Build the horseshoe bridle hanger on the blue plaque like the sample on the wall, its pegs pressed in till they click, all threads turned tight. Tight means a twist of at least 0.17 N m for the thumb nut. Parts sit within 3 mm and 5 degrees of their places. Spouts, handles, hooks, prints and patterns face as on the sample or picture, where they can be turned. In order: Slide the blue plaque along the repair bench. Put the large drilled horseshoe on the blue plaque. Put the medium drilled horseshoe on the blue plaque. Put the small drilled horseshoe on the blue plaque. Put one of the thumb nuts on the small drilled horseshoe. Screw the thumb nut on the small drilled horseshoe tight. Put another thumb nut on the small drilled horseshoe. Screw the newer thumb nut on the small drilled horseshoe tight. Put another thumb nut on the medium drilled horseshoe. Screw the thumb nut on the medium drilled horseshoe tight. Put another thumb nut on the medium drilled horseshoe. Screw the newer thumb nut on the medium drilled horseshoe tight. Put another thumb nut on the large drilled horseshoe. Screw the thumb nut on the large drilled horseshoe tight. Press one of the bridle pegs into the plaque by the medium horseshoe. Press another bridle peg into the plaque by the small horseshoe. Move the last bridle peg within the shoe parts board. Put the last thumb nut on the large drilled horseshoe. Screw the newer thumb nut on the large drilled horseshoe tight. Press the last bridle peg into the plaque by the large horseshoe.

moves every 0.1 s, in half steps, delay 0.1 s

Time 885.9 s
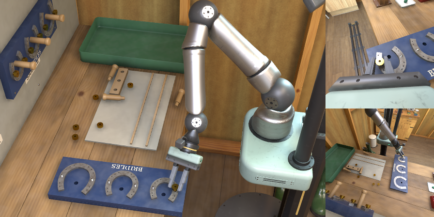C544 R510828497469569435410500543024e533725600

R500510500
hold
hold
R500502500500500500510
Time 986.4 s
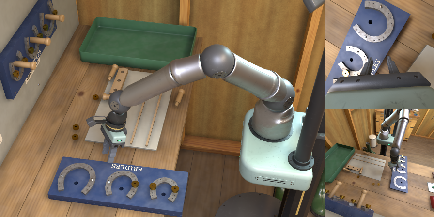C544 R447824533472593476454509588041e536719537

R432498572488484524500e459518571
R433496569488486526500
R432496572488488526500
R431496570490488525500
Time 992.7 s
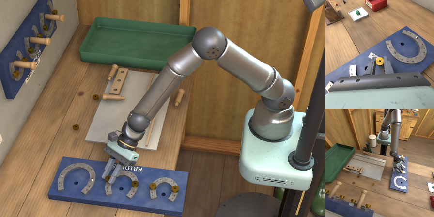C544 R453828507453569445424500565022e535716549

hold
hold
R500504500500500500511
hold
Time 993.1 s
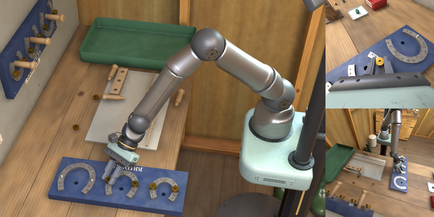C544 R453830507453569445424500565033e534717549

hold
R500498500
hold
R502500499505500495500
R502502499512500489500
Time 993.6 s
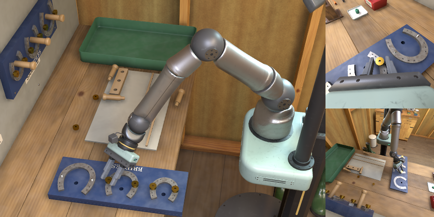C544 R453830507455572447424500565033e534717549

R500500500519500485500
R498500501524500479500
R500500500525500479500
R502502501527500478500
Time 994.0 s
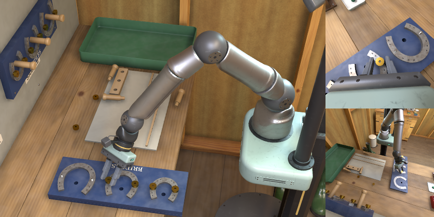C544 R453830507465584459424500565033e537717541

R503502503527500476500
R501502504527500476500
R501502504527502476500
R502502501527502476500
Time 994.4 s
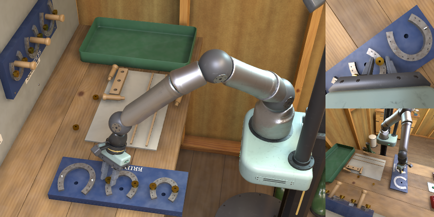C544 R453830508481596478424500565033e539723525

R502502501527500476500
R503502503525500479500
R503502503520500482500
R501502502515492488500
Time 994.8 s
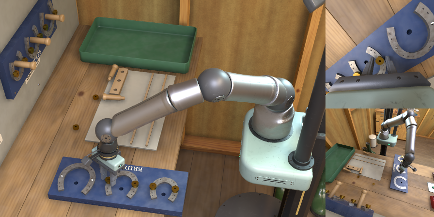C544 R454830508497600496424500565033e537733517

R500502500509456496500
R500500500504416499500
R501498502500400500500
R500500500499398498500
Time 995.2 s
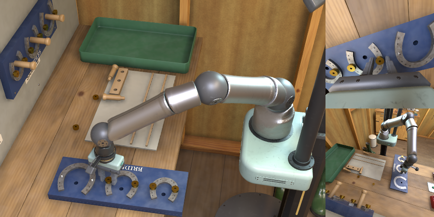C544 R454830508500600500401500517033e535733520

R500500500499398498500
R500500500498398501500
R500500500498396501500
R500500500500396500500e493496520
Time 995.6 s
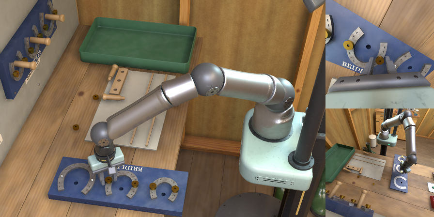C544 R454830508500600500419500441033e532730526

R500500500500398500500
R501500498500398500500
R498500501500398500500
R498500501500398500500
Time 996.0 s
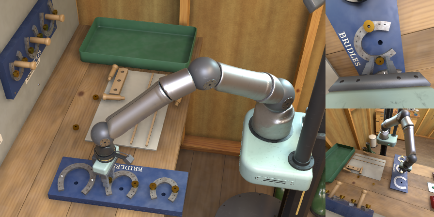C544 R454831508500600500485500401033e530730532

R500500500500396500500
R502500499500396500500
R502500499500398500500
R500500500500398500500
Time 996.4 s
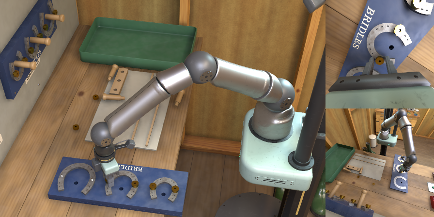C544 R454830508500600500561500421033e528729538

R500500500500398500500
R500500500500396500500
R500500500500396500500
R500502500500398500500
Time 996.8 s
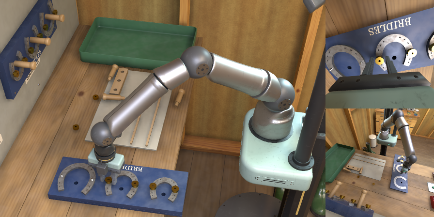C544 R454830508500600500599500489033e525730545

R500500500500398500500
R500500500500398500500
R500500500500398500500
R500500500500398500500
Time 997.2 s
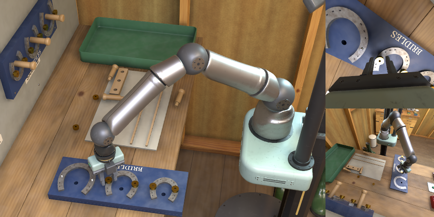C544 R454831508500600500578500563033e522731551

R500500500500396500500
R500500500500396500500
R500500500500398500500
R500502500500398500500
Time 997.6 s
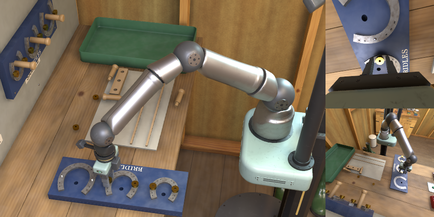C544 R454830508500600500510500600033e520734557

R500500500500396500500
R500500500500404500500
R500500500500442500500
R500500500
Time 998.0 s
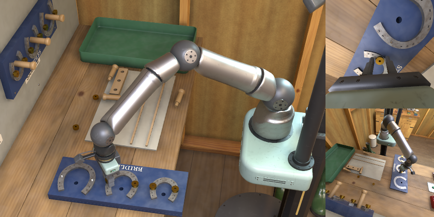C544 R454830508500600500447500585033e518737561

R500500500500498500500
R500500500500500500467
hold
hold
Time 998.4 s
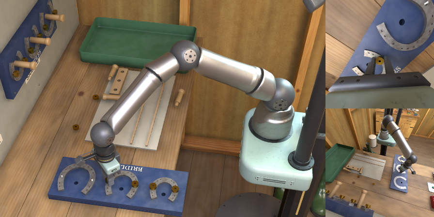C544 R454830508500600500446499584024e518737561

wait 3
R500500500500546500500
R500500500498594501500
R500500500500608500500e513482470
R500500500500608500500
